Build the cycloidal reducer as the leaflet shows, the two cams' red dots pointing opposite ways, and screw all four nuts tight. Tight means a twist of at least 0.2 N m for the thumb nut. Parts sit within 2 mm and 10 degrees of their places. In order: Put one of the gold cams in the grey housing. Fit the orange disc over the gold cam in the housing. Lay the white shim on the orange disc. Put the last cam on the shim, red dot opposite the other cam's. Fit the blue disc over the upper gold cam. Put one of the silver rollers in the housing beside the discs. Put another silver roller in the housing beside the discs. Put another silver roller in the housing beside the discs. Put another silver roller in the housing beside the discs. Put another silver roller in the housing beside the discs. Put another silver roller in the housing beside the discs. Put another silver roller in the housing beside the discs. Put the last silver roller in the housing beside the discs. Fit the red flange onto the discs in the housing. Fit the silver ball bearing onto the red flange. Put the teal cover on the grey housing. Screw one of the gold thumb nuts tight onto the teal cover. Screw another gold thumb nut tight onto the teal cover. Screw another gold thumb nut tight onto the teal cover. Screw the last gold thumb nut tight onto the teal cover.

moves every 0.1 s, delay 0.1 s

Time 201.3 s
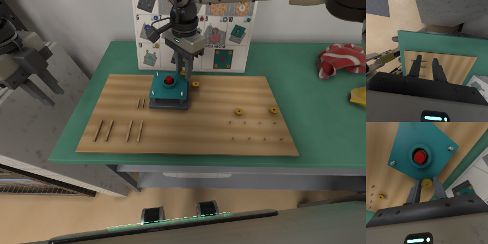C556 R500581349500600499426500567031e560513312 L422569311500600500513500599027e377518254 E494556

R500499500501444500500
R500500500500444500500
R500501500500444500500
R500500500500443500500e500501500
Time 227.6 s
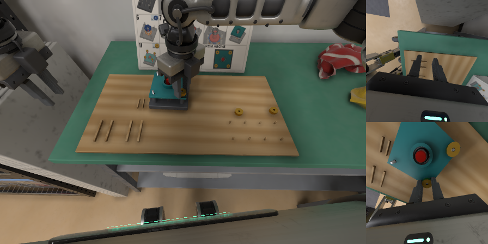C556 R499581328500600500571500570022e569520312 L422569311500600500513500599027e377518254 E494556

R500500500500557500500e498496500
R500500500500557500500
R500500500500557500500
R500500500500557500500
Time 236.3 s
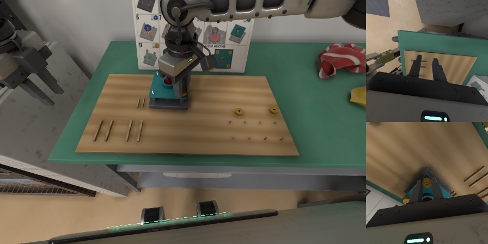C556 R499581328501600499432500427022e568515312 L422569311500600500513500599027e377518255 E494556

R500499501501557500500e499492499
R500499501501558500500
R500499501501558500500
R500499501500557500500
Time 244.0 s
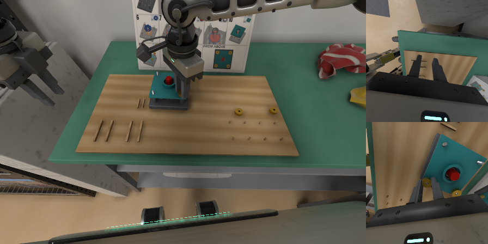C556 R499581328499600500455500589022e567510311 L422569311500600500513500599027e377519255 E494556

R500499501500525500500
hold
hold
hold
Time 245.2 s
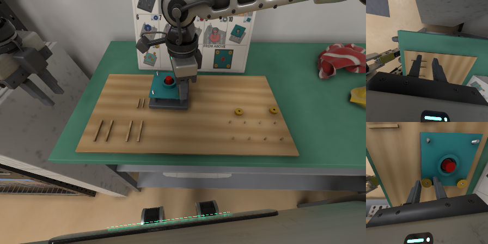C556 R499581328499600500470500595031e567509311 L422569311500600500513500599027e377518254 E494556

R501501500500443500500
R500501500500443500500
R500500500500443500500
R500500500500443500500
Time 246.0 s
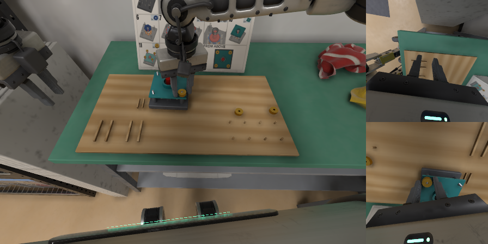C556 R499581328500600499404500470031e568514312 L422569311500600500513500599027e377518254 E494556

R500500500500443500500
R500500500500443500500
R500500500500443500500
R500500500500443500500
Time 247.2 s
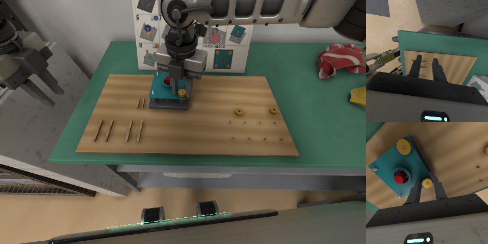C556 R499581328500600500597500476031e569520312 L422569311500600500513500599027e377518254 E494556

R500500500500485500469
R500500500500495500500
R500500500
hold
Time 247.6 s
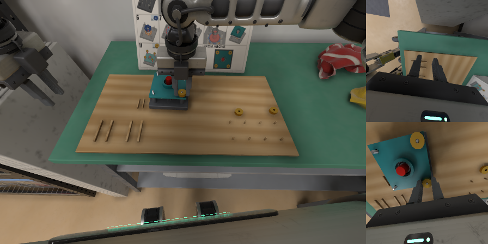C556 R499581328500600500600500499023e569520312 L422569311500600500513500599027e377518254 E494556

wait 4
R500501500
hold
hold
R500501500500522500500
R500501500500543500500e498496500
R500501500500552500500
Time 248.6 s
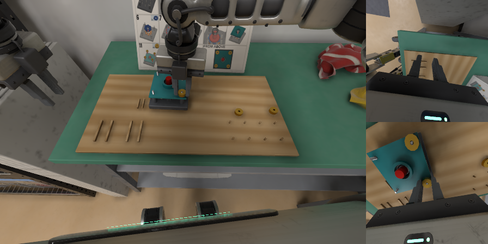C556 R499581328500600500597500477022e569520312 L422569311500600500513500599027e377518255 E494556

R500502500500553500500
R500502500500553500500
R500502500500552500500
R500502500500552500500e498496500
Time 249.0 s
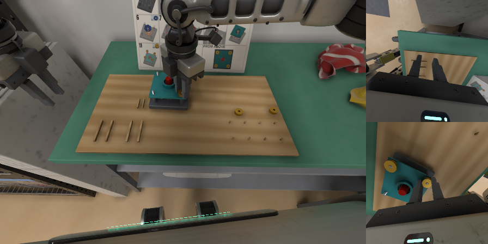C556 R499581328500600500554500416022e569519312 L422569311500600500513500599027e377518255 E494556

R500502500500553500500
R500502501500553500500
R500502501500553500500
R500502501500553500500
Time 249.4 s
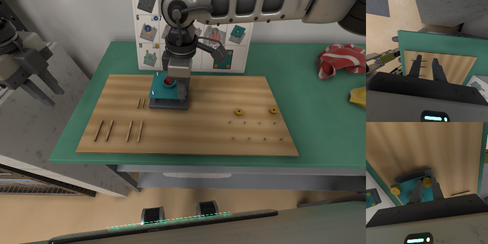C556 R499581328500600500490500401022e569517312 L422569311500600500513500599027e377518255 E494556

R500502501500553500500e499493499
R500502501500552500500
R500502501500552500500
R500502501500553500500
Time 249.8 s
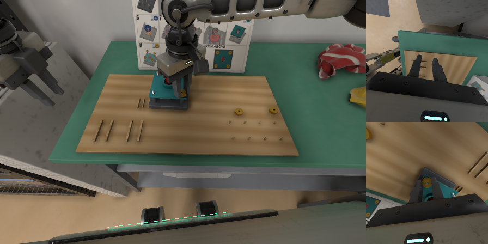C556 R499581328500600500417500444022e568515312 L422569311500600500513500599027e377518255 E494556

R500502501500553500500
R500501501500553500500
R500501501500553500500
R500501501500553500500
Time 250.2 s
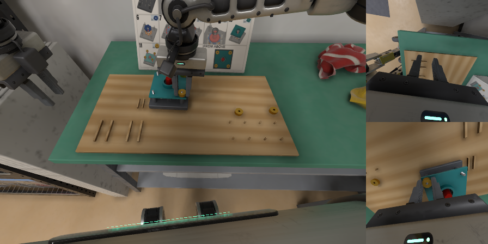C556 R499581328500600500402500518022e568514312 L422569311500600500513500599027e377518255 E494556

R500501501500553500500
R500501501500553500500e497492499
R500501501500553500500
R500501501500553500500
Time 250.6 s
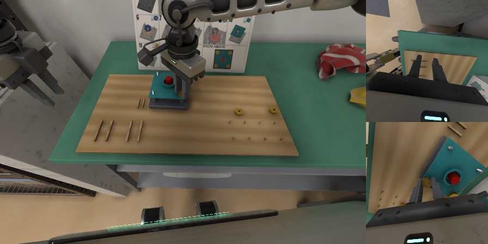C556 R499581328499600500442500581022e568511311 L422569311500600500513500599027e377518255 E494556

R500501501500550500500
R500501501500533500500
hold
hold
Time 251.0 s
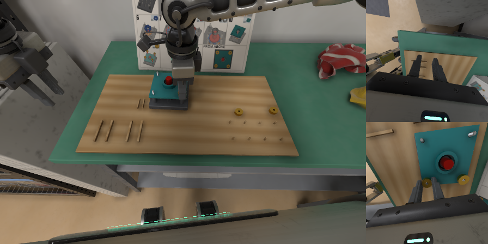C556 R499582328500600500492500600024e567509311 L422569311500600500513500599027e377518255 E494556

hold
R500501501500501500514
R500501501500501500507
hold
hold
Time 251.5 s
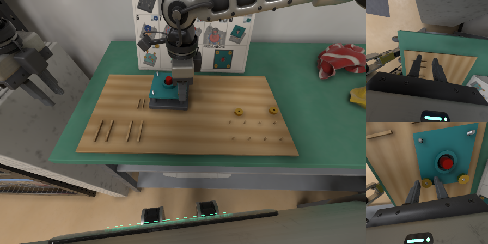C556 R499582328500600500495500600031e567509311 L422569311500600500513500599027e377518255 E494556

hold
hold
R500493500
R501486499
R506484499500496500500
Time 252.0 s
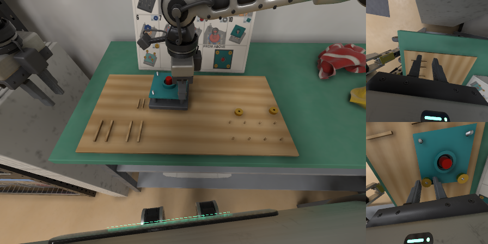C556 R499580328500600500495500600031e567509311 L422569311500600500513500599027e377518254 E494556

R513488498500491500500
R525495496500483500500
R537503494500475500506
R545511492500469499500
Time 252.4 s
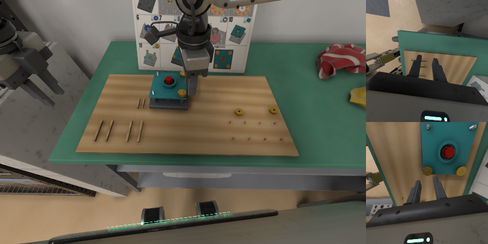C556 R505576327499600500482499598031e573507309 L422569311500600500513500599027e377518254 E494556

R548516492500467499500
R548519492499466500500
R548520492499466500500e542512478
R546519492500468499500e537510477
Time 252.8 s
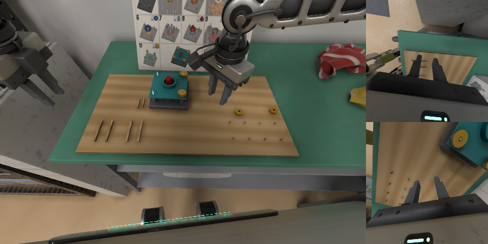C556 R524582324499600500439500579037e592512303 L422569311500600500513500599027e377518254 E494556

R541516493500472499500e532509477
R530512494500479500500
R518508497500487500500
R508504499500494499500
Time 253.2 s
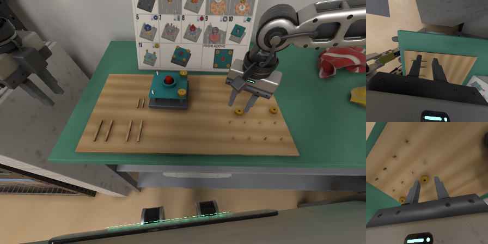C556 R542589321499600500411499547037e606516293 L422569311500600500513500599027e377518254 E494556

R503501500500498499500
hold
hold
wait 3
R499504500500502500500
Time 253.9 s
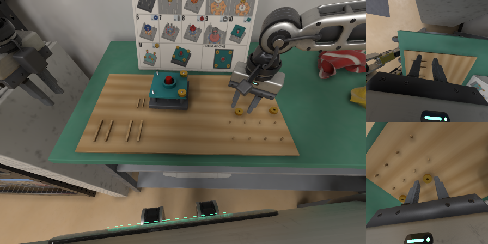C556 R544589321500600500410500544037e607516292 L422569311500600500513500599027e377518254 E494556

R499508500500503500500
R499509500500503500500
R500508500
R500508500
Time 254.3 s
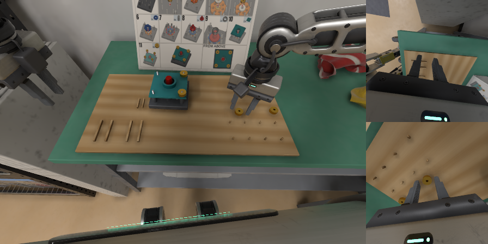C556 R543591321500600500411500546037e606517293 L422569311500600500513500599027e377518254 E494556

R500506500
R500503500
hold
R500501500500500500463
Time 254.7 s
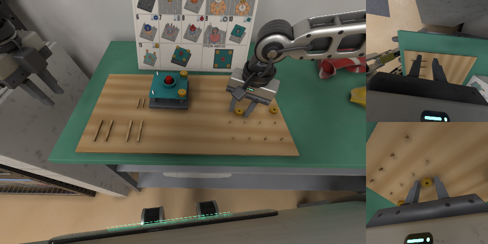C556 R543594321500600500412500547037e606518293 L422569311500600500513500599027e377518254 E494556

hold
R500500500
hold
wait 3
R499493500500498500500
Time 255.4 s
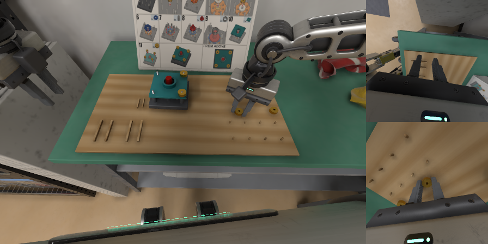C556 R543594321500600500412500547024e606518293 L422569311500600500513500599027e377518254 E494556

R497484501500495500500
R490469505500487500500
R482458509500478500500
R475456512500467500500e480479512
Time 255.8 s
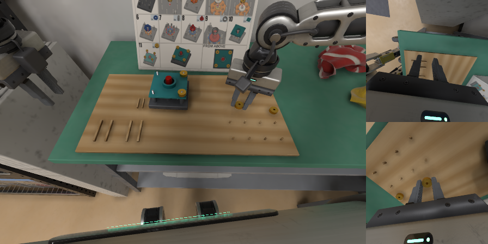C556 R541588322500600500408500539024e605516293 L421569312500600500514500599027e376519256 E494556

R469462514500458500500e474481516
R466475516500454500500e470489519
R465488516500453500500e468496520
R465497516500453500500
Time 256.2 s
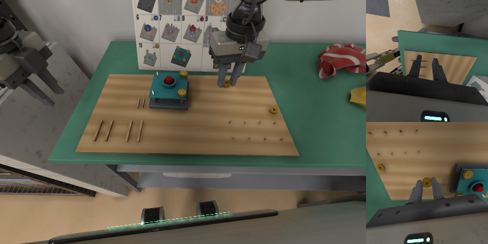C556 R529572328500600500402500483024e595509300 L422569311500600500513500599027e377518255 E494556

R465499516500453501500
R466500516500454501500
R466500516501454500500
R466500516501453500500
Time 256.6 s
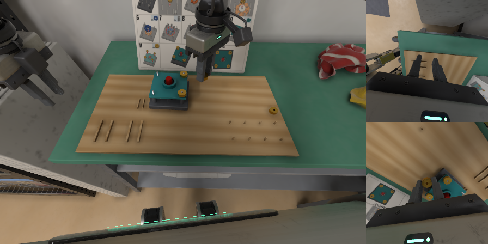C556 R512571335500600500442500419024e581510307 L422569311500600500513500599027e377518254 E494556

R465500516500453500500
R465500516500453501500
R466500516500453501500
R466500516501453501500
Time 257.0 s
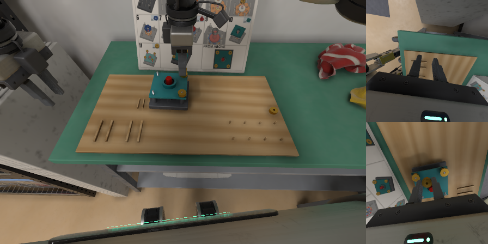C556 R497571342500600499507499400024e565514312 L422569311500600500513500599027e377518254 E494556

R466501516501454500500
R467504515501456500500
R471509513500460500500
R479513510500471501500
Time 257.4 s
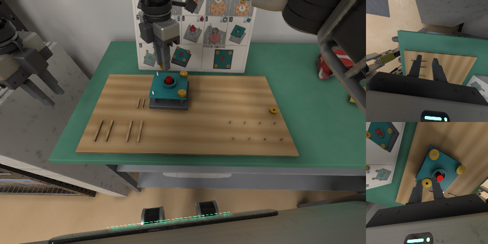C556 R485572347500600500561500421024e548517313 L422569311500600500513500599027e377518254 E494556

R487514506501482501500
R495509503501491500500
hold
hold
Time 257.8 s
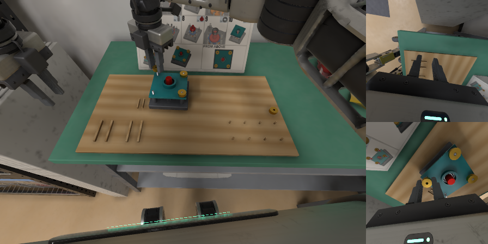C556 R478577350500600500582500443024e539521312 L422569311500600500513500599027e377518254 E494556

R500500500
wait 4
R500501500
R500502500500501500500
R500504500
R500506500
